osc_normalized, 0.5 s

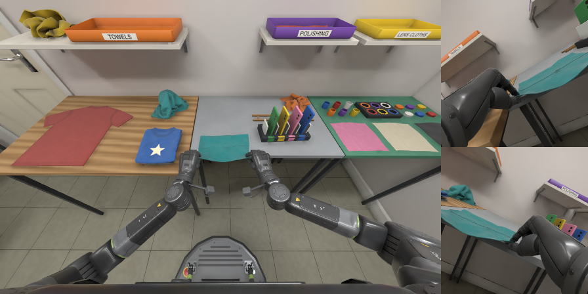R 487 -123 20, 68 28 -68, 71 0 70, 0, tips 15 39 125, 17 52 126, 6 44 66, -9 40 59, -21 40 53. L 489 96 20, 70 -14 -70, -71 0 -71, 0, tips 15 -38 126, 17 -52 126, 6 -44 66, -10 -41 59, -22 -40 52. Base. Head 0 47. Camera 104 -1 564, 63 0 -78, 0 -100 0

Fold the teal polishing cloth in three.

[-0.251, 0.000, 0.085, 0.002, 0.073, -0.002, 1.00, 0.000, 0.000, 0.000, 0.000, 0.000, 0.000, 0.000, 0.007, -0.014, -0.002, 0.005, -0.009, -0.004, 0.010, -0.011, -0.226, -0.002, 0.087, -0.002, 0.071, 0.001, 1.00, 0.000, 0.000, 0.000, 0.000, 0.000, 0.000, 0.000, -0.007, -0.009, 0.000, -0.005, -0.008, -0.002, -0.004, -0.007, 0.000, 0.000, 0.000, 0.000, 0.000]
